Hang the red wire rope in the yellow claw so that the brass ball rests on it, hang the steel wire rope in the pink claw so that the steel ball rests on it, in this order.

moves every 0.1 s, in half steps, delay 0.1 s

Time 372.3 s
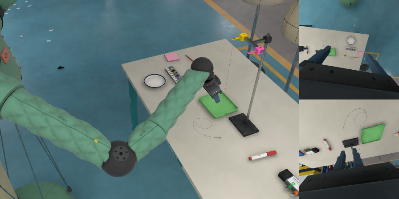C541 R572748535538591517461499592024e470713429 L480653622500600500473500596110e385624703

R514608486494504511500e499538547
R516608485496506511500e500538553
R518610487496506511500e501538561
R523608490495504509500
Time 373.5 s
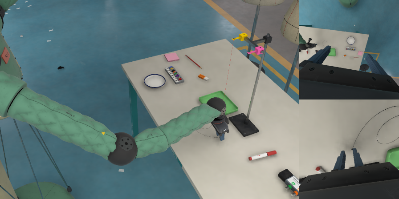C541 R583803532523597508467500594024e470727451 L480653623500600500473500596110e385624703

R500500500500502500500
hold
hold
hold
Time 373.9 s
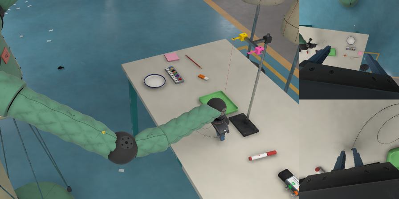C541 R584804532523597508468500595024e470727453 L480653623500600500473500596110e385624703

R498498502
R501500506
R501500508
R501500508
R501502508
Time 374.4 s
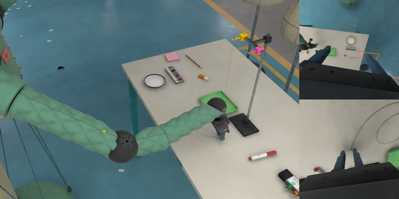C541 R584804533523597508468500595024e470727454 L480653623500600500473500596110e385624703

R501504508
R501506506
R499506504
R498504500
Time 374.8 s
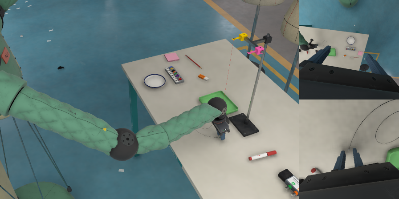C541 R585806535523597508468500595024e471727457 L480653623500600500473500596110e385624703

R497504496
R497504496
R498504498
R498496498
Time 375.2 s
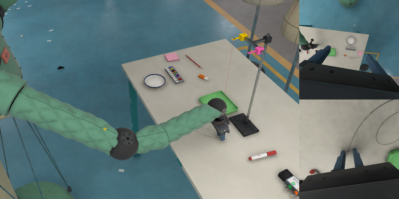C541 R585807535523597508468500595024e470728458 L480653623500600500473500596110e385624703

hold
hold
hold
hold
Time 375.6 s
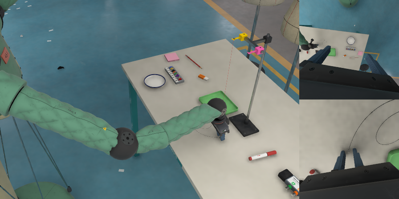C541 R585807535523597508468500595024e471728458 L480653623500600500473500596110e385624703

hold
R498496498500500500493
hold
R498496498500500500493
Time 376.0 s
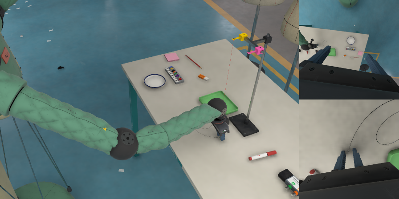C541 R585807535523597508468500595016e471728458 L480653623500600500473500596110e385624703

R498496498500500500493
hold
R498496498500500500497
hold
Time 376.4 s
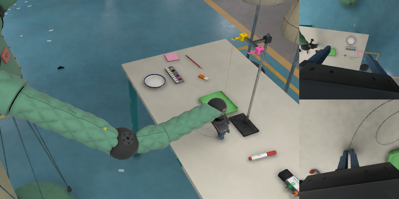C541 R585807535523597508468500595005e471727458 L480653623500600500473500596110e385624703

R498496498500500498497
hold
hold
R498496498502500500504
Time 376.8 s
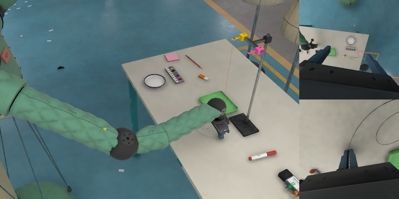C541 R585807535523597507468501595004e471727458 L480653623500600500473500596110e385624703

hold
hold
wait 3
R493482497
R489464496
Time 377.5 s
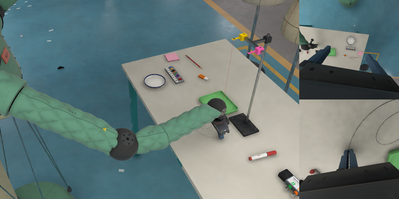C541 R585807535523597508468500595005e470728457 L480653623500600500473500596110e385624703

R484440490
R480424489502498498500
R478404487503496493500
R476392488505496491500e501480457
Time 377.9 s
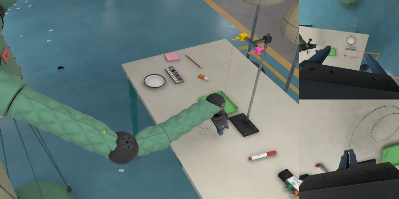C541 R582797534524597508467500595005e470725449 L480653623500600500473500596110e385624703

R476386488505496491500e500478460
R476386490505496491500e503474465 L498498498
R480384489504496489500e503470467
R482384489506496489500
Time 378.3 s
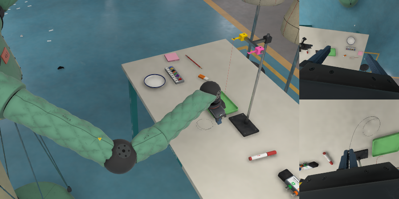C541 R578775532531594512465500594005e470719436 L480653622500600500473500596110e385624703

R482388489507496491500
R484386490505496491500
R486382490505494491500
R488386490505496491500e508468489
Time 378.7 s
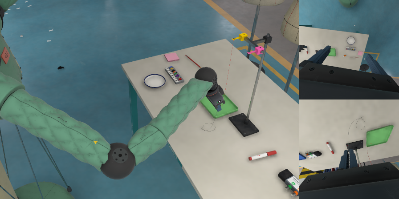C541 R574752530537591516462499592005e469712426 L480653622500600500473500596110e385624703

R491384491504496489500e507472491
R493384493504496489500e510470496
R497382492504496489500e512466500
R501384494505496491500e513466506
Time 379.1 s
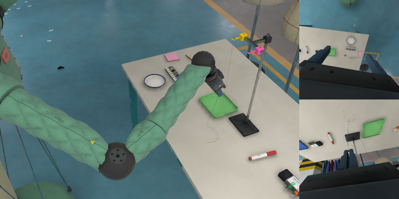C541 R573728528543588520459499591005e469705421 L480653622500600500473500596110e385624703

R505384493505496491500
R509384494504496489500
R514386496504496489500
R518384499504496489500
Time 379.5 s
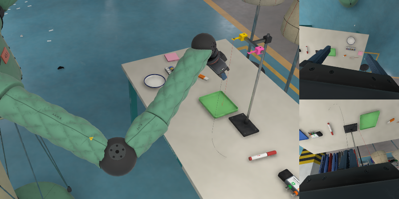C541 R574705527549584524456499590005e471696419 L480653622500600500473500596110e385624703

R527388504504496489500
R533392507504496489500e525466543
R538404510505496491500
R540420512505496491500
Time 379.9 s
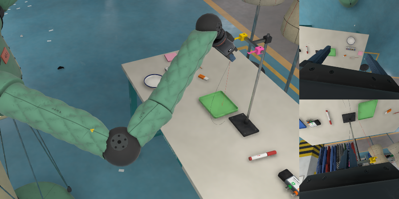C541 R580683527554579528454500589005e475687422 L480653622500600500473500596110e385624703

R538442512
R532458511
R520472509
R511484506
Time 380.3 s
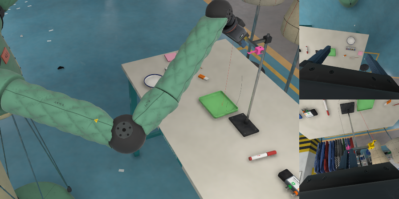C541 R588670529556577531452500588005e478681428 L480653622500600500473500596110e385624703

hold
hold
hold
hold
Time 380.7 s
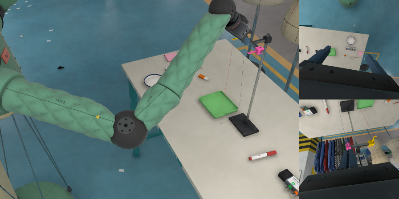C541 R590669530556577531452500588005e479680430 L480653622500600500473500596110e385624703

hold
hold
R496496503
hold
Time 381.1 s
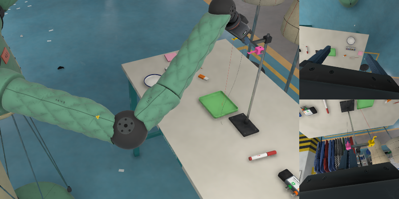C541 R590669530556577531452500588005e479680430 L480653622500600500473500596110e385624703

hold
hold
hold
hold
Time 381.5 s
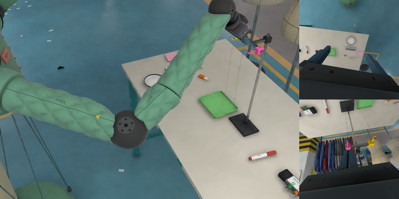C541 R590669530556577531452500588005e479680430 L480653622500600500473500596110e385624703

hold
hold
hold
hold
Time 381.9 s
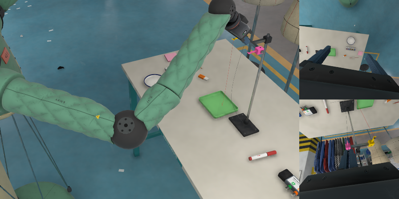C541 R590669530556577531452500588005e479680430 L480653622500600500473500596110e385624703

hold
hold
hold
hold
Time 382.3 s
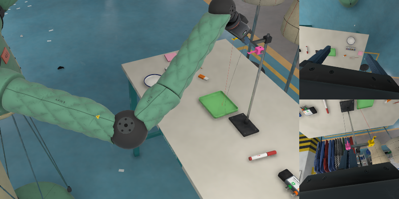C541 R590669530556577531452500588005e479680430 L480653622500600500473500596110e385624703

hold
hold
hold
hold
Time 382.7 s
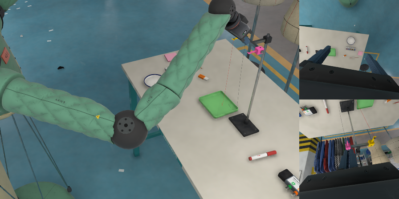C541 R590669530556577531452500588005e479680430 L480653622500600500473500596110e385624703

hold
hold
hold
hold
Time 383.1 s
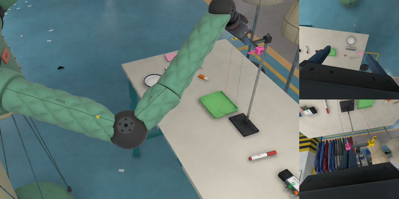C541 R590669530556577531452500588005e479680430 L480653622500600500473500596110e385624703

hold
hold
hold
hold
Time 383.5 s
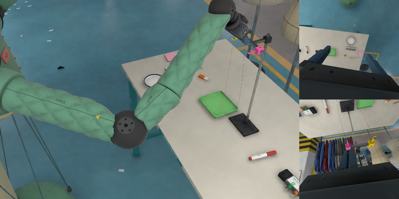C541 R590669530556577531452500588005e479680430 L480653622500600500473500596110e385624703

hold
hold
hold
hold
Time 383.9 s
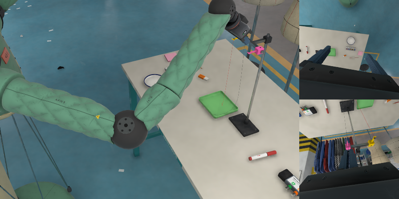C541 R590669530556577531452500588005e479680430 L480653622500600500473500596110e385624703

hold
hold
hold
hold
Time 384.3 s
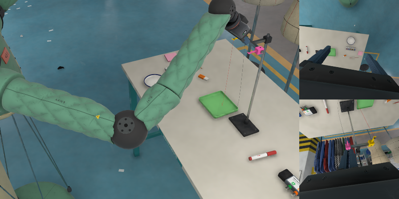C541 R590669530556577531452500588005e479680430 L480653622500600500473500596110e385624703

hold
hold
hold
hold
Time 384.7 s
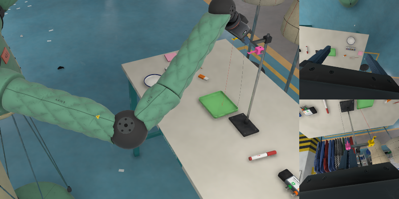C541 R590669530556577531452500588005e479680430 L480653622500600500473500596110e385624703

hold
hold
hold
hold
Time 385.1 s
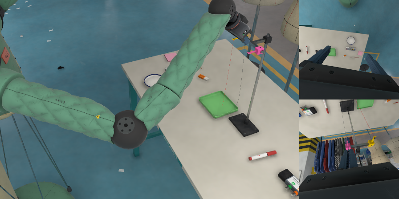C541 R590669530556577531452500588005e479680430 L480653622500600500473500596110e385624703

hold
hold
hold
hold
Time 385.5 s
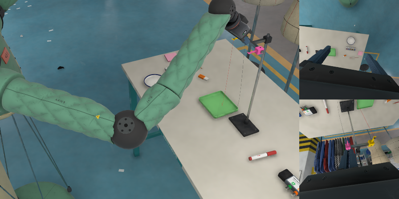C541 R590669530556577531452500588005e479680430 L480653622500600500473500596110e385624703

hold
hold
hold
hold
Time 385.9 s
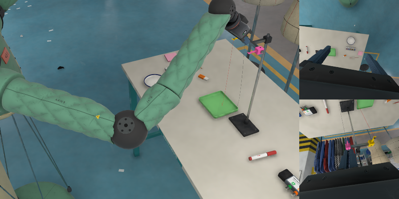C541 R590669530556577531452500588005e479680430 L480653622500600500473500596110e385624703

hold
R498502500
R500508502
R505518503
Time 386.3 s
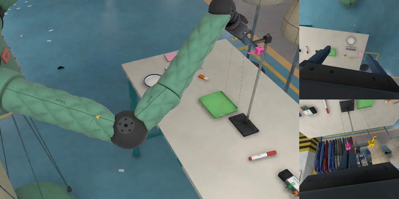C541 R590669530556577531452500588005e479680430 L480653622500600500473500596110e385624703

R507522503
R509526503
R507524503
R505520503
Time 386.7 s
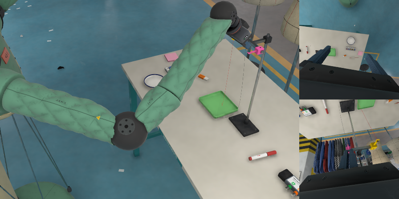C541 R592675531556577531452500588005e479682431 L480653622500600500473500596110e385624703

R505516503
R505510503
R505506503
R505502503
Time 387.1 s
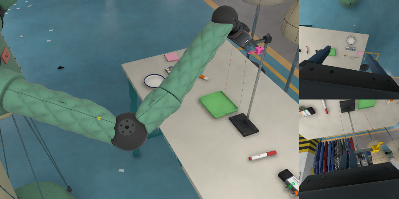C541 R594678532556577531452500588005e479683431 L480653622500600500473500596110e385624703

R505500503
R507498503
R507498503
R507500503
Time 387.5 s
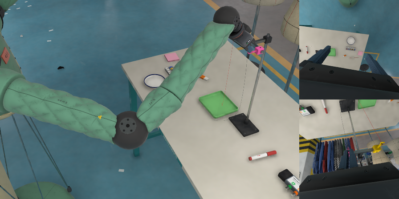C541 R596679532556577531452500588005e480683433 L480653622500600500473500596110e385624703

R505502503
R505502503
R502502502
R500502502
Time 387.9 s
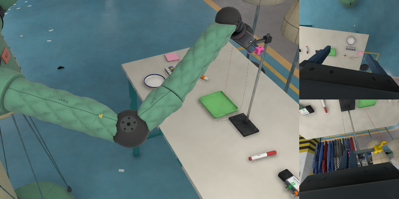C541 R598680533556577531452500588005e480683434 L480653622500600500473500596110e385624703

R500502500
R498500500
hold
hold
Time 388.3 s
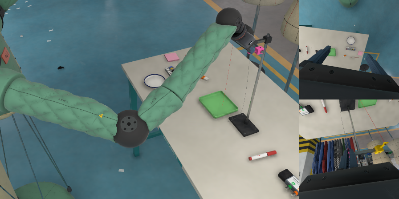C541 R598681533556577531452500588005e480684435 L480653622500600500473500596110e385624703

hold
hold
hold
hold
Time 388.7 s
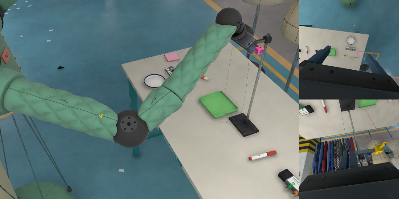C541 R598681533556577531452500588005e480684435 L480653622500600500473500596110e385624703

hold
hold
R498498498500500500519
Re506508525
